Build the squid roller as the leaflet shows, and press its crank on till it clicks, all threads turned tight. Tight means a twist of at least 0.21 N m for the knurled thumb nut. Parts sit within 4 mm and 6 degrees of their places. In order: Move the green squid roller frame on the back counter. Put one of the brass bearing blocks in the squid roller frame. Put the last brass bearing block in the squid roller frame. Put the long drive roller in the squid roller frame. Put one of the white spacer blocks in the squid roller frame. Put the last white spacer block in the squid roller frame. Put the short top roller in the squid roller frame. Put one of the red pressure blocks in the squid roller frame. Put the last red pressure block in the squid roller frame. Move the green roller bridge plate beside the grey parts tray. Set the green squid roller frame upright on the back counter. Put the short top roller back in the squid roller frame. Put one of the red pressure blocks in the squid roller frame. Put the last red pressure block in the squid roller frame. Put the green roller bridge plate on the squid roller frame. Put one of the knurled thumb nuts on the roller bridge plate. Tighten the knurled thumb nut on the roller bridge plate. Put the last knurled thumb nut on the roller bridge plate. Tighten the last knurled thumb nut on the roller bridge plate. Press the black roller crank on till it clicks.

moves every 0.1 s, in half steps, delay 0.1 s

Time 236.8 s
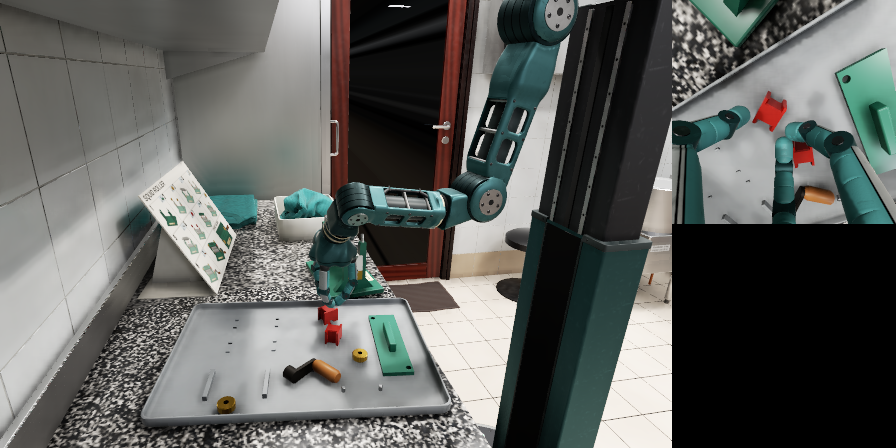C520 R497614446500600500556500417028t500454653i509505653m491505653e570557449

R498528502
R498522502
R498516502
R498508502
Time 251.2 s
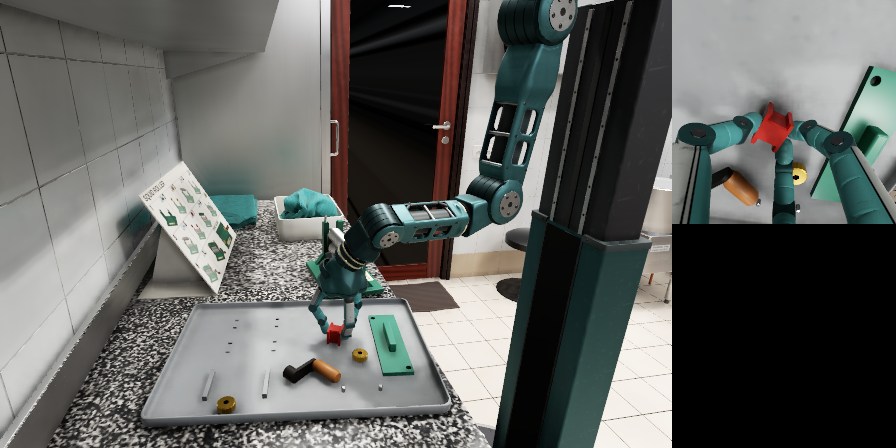C520 R502621429500600500597500475021t500467653i510506654m490506653e579558451

R491458511500504500500t500504499i497498496m504498499
R489456515500506500500t500507498i497498496m505497498
R493470510t500511497i496498495m506497498
Rt500515495i496497497
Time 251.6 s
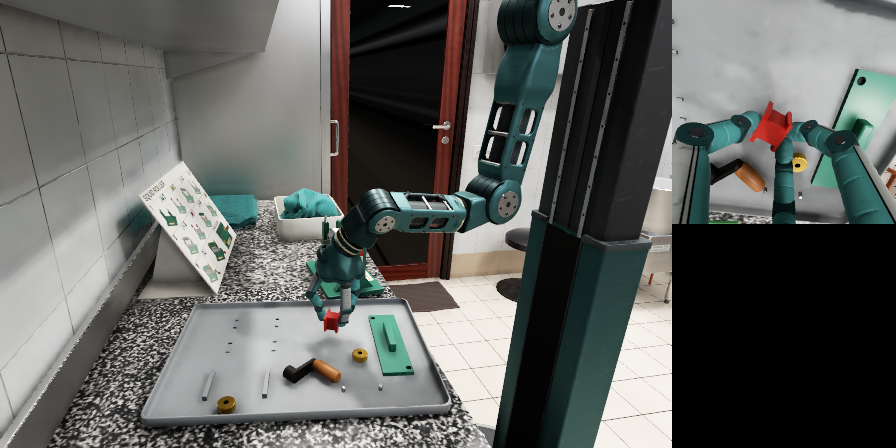C520 R500614432500600500596500471021t500465653i509505652m491505653e579558451

Rt500518494i495497498m505497497
hold
R498496502
R493486512500504502500t500505499i499500502m500500499
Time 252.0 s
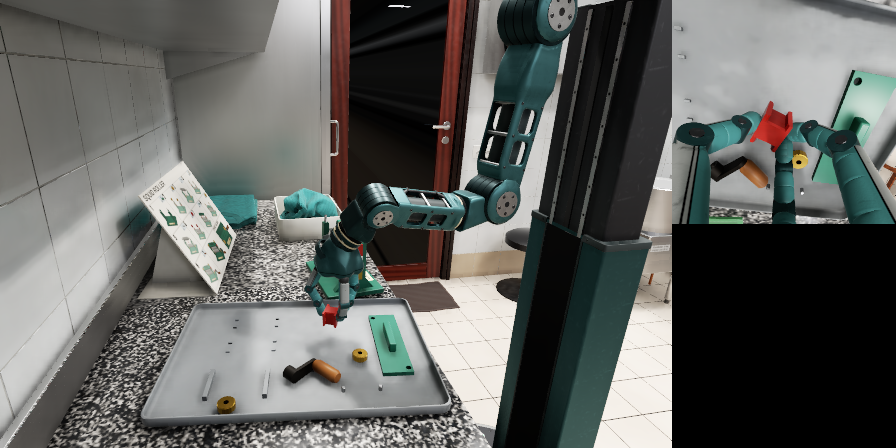C520 R500612432500600500596500471020t500466653i509505651m491505653e578558451

R487476525500510502500t500508498i499499503
R480468539502514500500t500511497
R475462551502518500500t500515496i497498501m502499498
R471460566500524500500t500517494i496498498m504498498
